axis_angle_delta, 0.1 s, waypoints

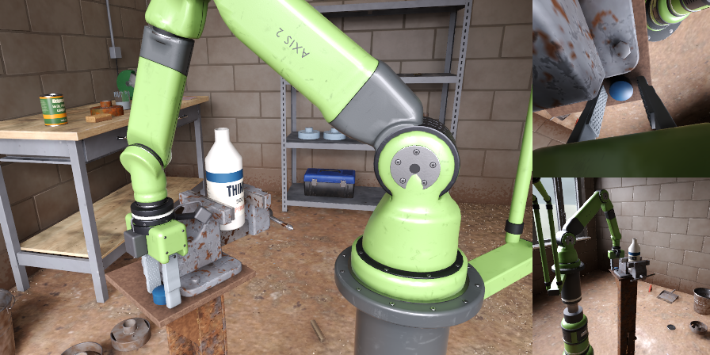R 294 222 818, 0 0 -100, -97 -24 0, 50. Camera -270 352 1193, 82 -49 -30, -52 -86 -3

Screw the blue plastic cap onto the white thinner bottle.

position: 0.0 0.0 0.1; gripper: 1.0
